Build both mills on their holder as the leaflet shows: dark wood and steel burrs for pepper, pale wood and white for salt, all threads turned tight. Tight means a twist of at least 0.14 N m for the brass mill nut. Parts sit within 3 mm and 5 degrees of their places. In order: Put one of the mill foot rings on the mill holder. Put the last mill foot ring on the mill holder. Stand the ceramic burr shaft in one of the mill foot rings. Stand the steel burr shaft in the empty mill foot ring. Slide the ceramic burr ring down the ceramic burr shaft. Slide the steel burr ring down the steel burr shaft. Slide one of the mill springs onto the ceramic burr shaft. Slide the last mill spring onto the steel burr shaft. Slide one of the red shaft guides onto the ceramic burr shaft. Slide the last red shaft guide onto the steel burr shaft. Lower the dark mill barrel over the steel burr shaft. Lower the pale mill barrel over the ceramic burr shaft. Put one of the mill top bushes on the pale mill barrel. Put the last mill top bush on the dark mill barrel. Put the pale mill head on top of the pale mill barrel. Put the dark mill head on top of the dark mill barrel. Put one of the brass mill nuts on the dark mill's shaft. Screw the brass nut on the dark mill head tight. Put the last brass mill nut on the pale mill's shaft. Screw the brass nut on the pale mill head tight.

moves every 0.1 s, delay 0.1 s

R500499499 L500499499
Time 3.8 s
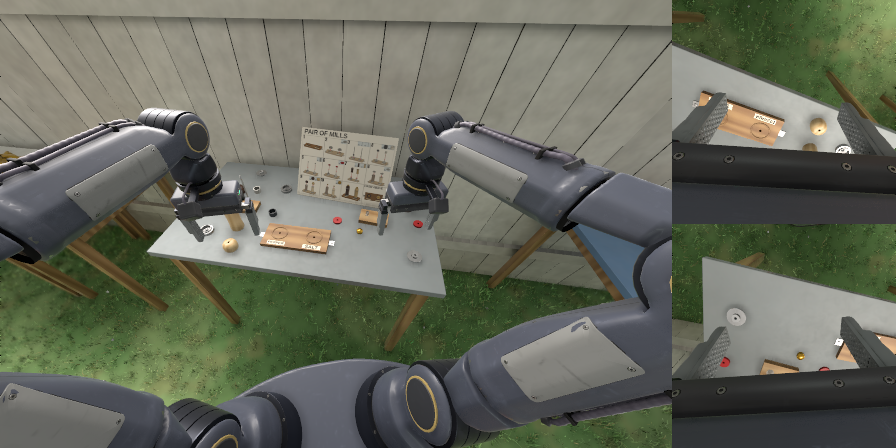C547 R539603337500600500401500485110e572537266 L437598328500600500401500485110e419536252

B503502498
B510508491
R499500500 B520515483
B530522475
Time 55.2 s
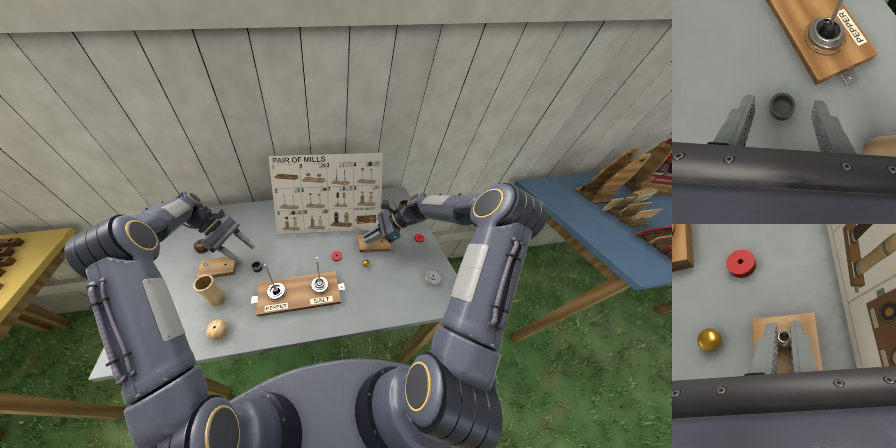C547 R525666380429571498498500600012e578575321 L423656355566571474464499407056e404578304

hold
L503504498
L505510497
L508517496
L510521495
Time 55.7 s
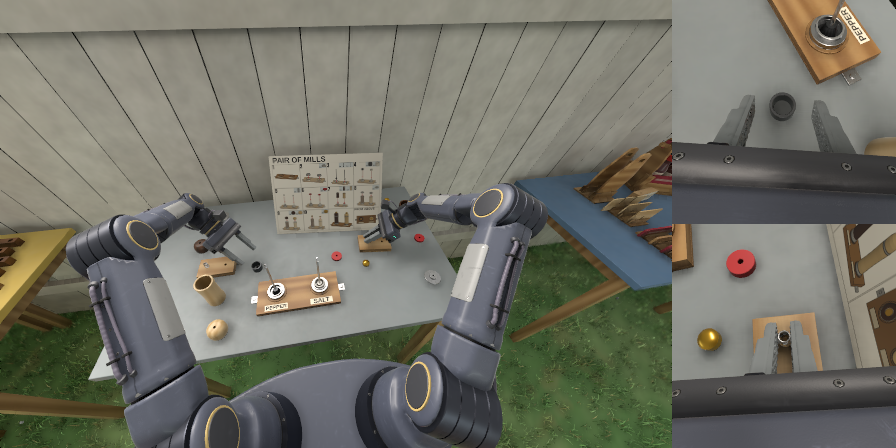C547 R525666380429571498498500600012e578575321 L424659355566571474464499407056e404578304

L510519495
L508516495
L505510497
L504506497
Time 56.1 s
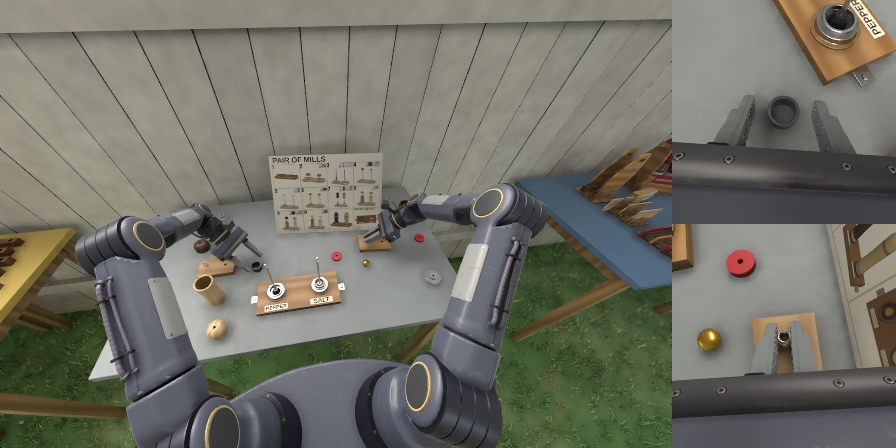C547 R525666380429571498498500600012e577575321 L428667353566571474464499407056e404581306

L502502498
hold
hold
L500500499500500500460
L500500499500500500460
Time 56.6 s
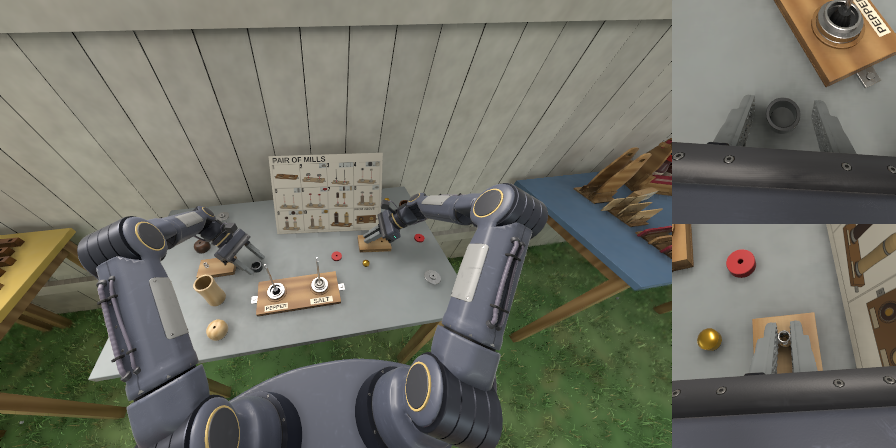C547 R525666380429571498498500600012e578575321 L429669353566571474464499407056e404581306

L500499499501500500460
L500499499501500500460
L500499499500500500466
hold
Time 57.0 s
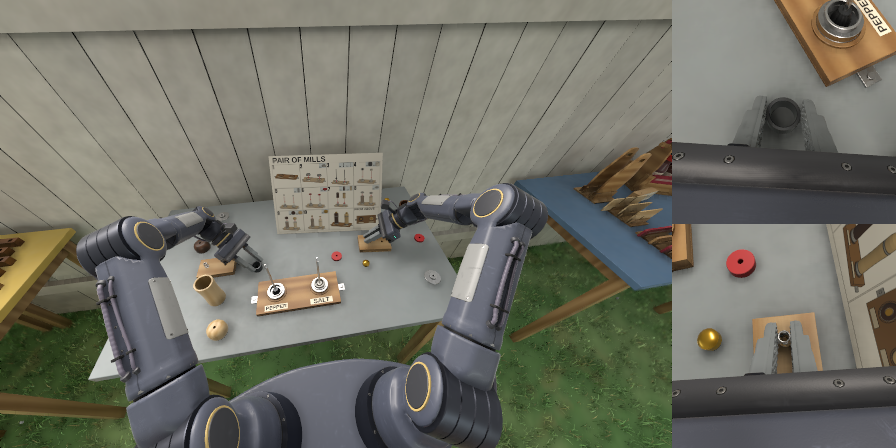C547 R525666380429571498498500600012e578575321 L429669353566571474464500407033e404581306

hold
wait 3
L500496499
L500491499
L501483498
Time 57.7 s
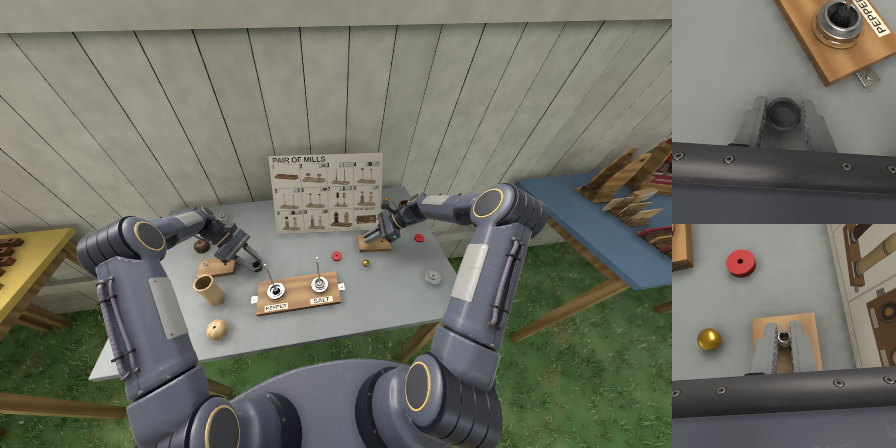C547 R525666380429571498498500600012e578575321 L429668353566571474464500407033e404581306

L503475496
L505466493
L508459490
L511454487
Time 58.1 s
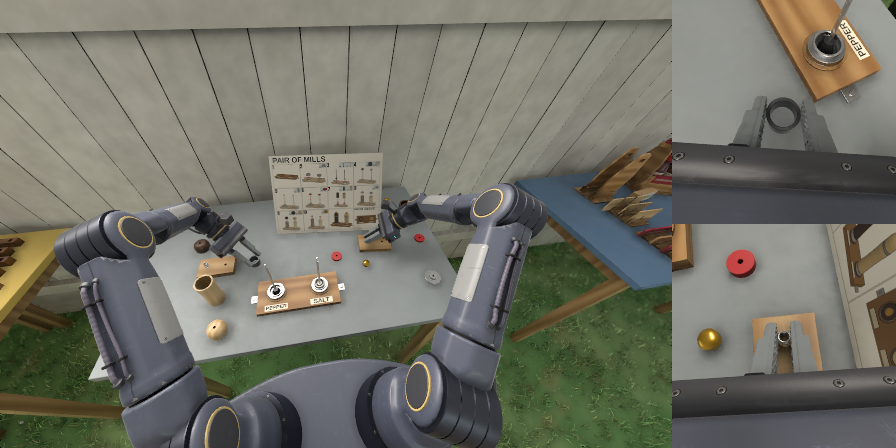C547 R525666380429571498497500600012e578575321 L431656351566571474464500407033e405574302

L513450485
L513451485
L513449484
L513450484
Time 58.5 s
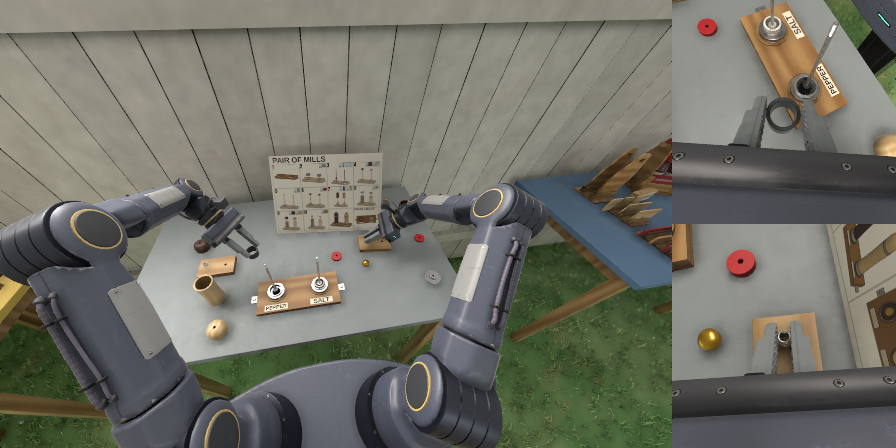C547 R525666380429571498497500600012e577575321 L436635345565571474464500407033e408560292

L514448484500500499500
L514449484
L513454484
L514466484
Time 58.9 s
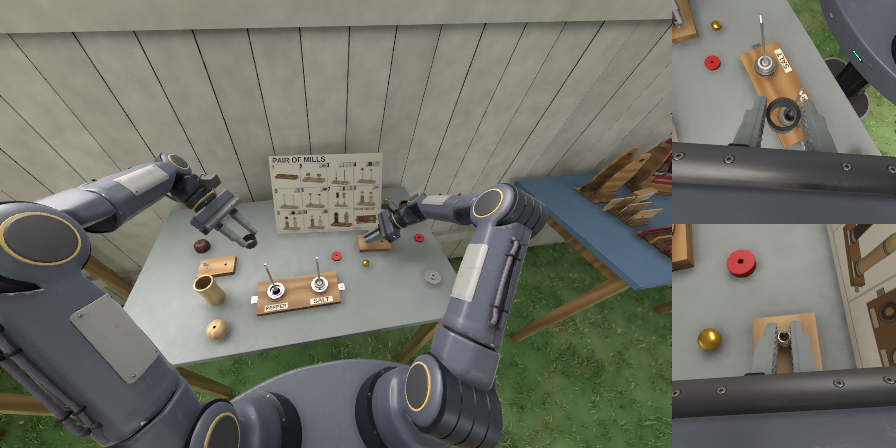C547 R525666380429571498497500600012e577575322 L442613339566571475464500407033e412549280

L514482483
L514505483
L513525484
L510537488
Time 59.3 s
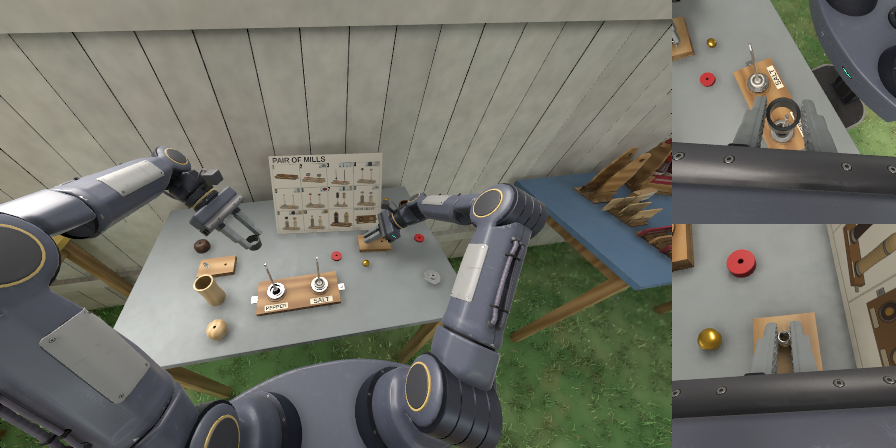C547 R525666380429571498498500600012e577575322 L449610332566571474464500407033e413544272

L507543491
L503543495
L501543497
L500543499
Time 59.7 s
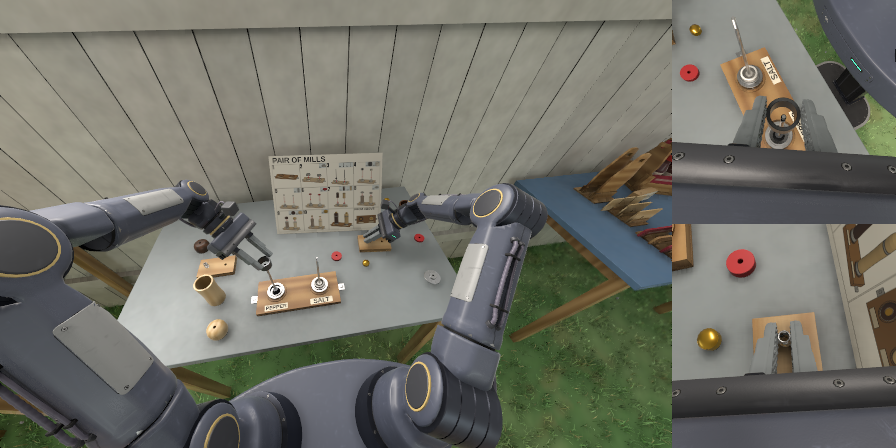C547 R525666380429571498498500600012e577575322 L451629329566570474464500407033e413546276

L499542499
L499542499
L500539499
L500533499
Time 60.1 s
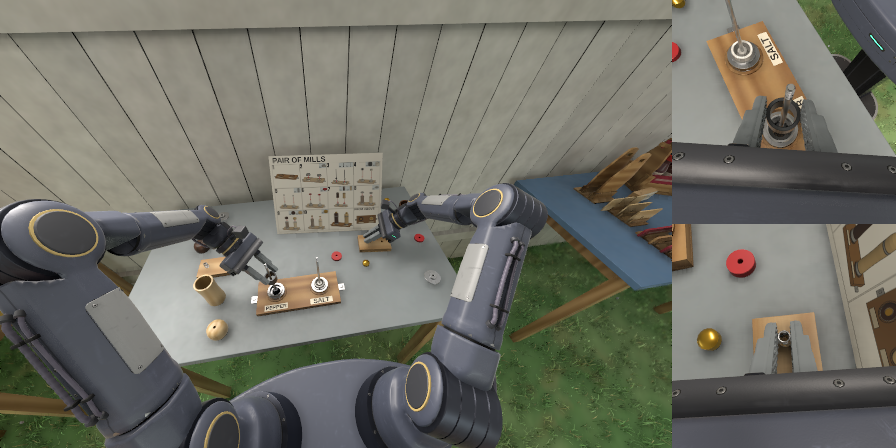C547 R525666380429571498498500600012e577575321 L451648329566570474464500407033e411553285

L500525499
L500517498
L499509499
hold
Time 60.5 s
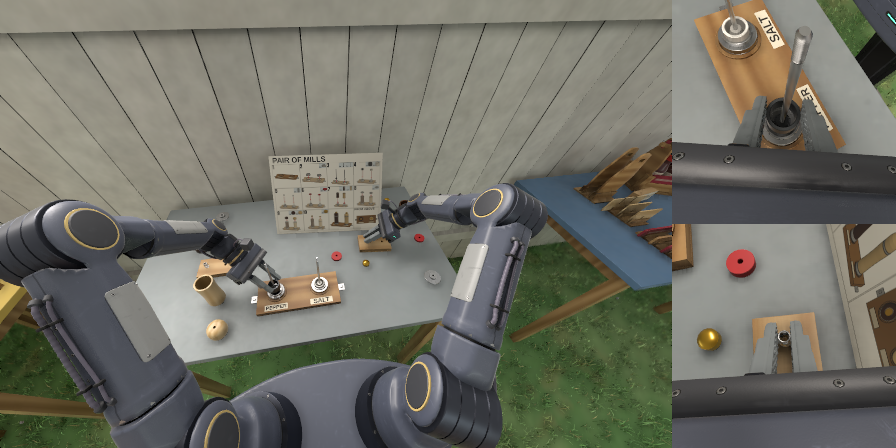C547 R525666380429571498498500600012e577575321 L451658329566570474464500407033e409558291

L500500499
hold
hold
L500500499
L500501499
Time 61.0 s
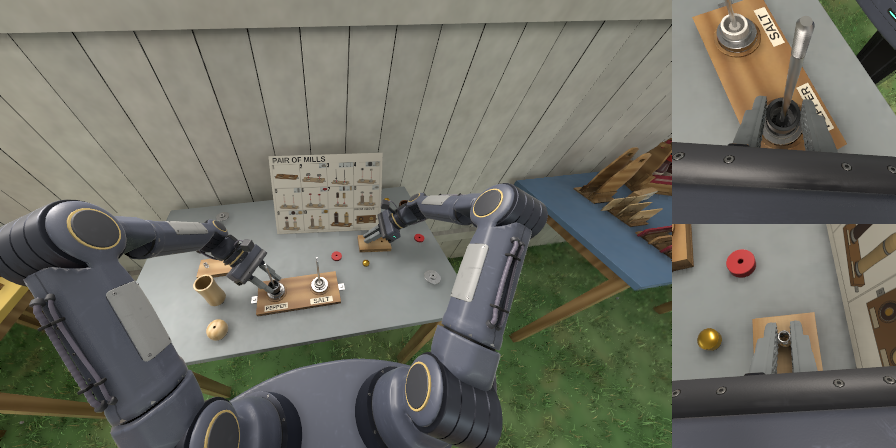C547 R525666380429571498498500600012e577575321 L451658329566571474464500407033e409558291

L500502499
L499503499
L499503499
L500503499
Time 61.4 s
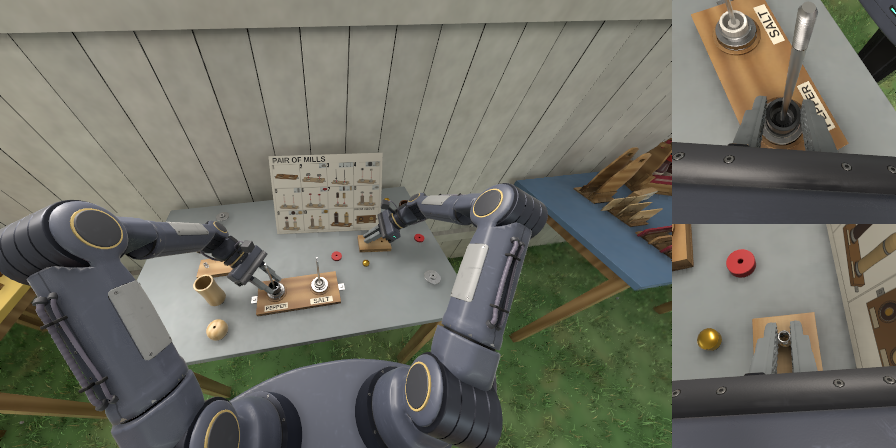C547 R525666380429571498498500600012e577575321 L451660329566571474464500407033e409559292

L500502499
L500502499
hold
L500501499
